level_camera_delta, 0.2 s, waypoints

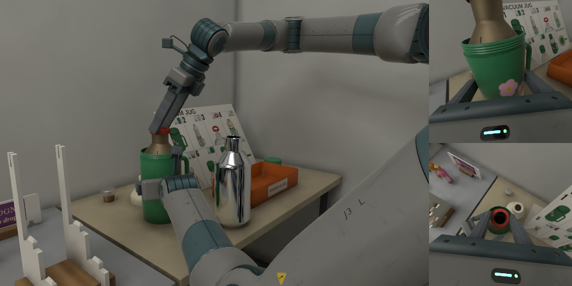R -142 133 832, -50 85 17, 31 0 95, 53. L -150 296 851, -32 24 92, 95 0 32, 109. Camera 387, 0 21 98, 100 0 0

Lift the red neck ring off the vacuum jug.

R501480507500501499490 L500500500500500500490
